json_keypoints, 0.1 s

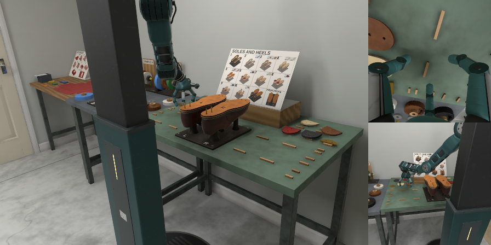R 476 335 66, 1 0 -100, -97 26 -1, 90, tips 0 -53 153, 46 26 152, -46 27 152. Base. Camera -579 -832 553, 62 70 -35, 73 -68 -6
{"arm": {"points": [475.0, 334.7, 186.1, 528.9, 320.9, 66.4, 422.6, 349.0, 65.8], "thumb": [0.0, -53.5, 152.6], "index": [45.8, 26.5, 152.4], "middle": [-46.2, 26.6, 152.4]}, "base": [0.0, 0.0, 0.000]}

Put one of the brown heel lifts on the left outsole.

{"arm": {"points": [481.1, 334.4, 183.1, 534.1, 320.6, 63.0, 427.6, 348.7, 63.3], "thumb": [0.0, -53.9, 152.9], "index": [46.1, 26.7, 152.4], "middle": [-46.3, 26.2, 152.1]}, "base": [47.8, 0.0, 0.000]}
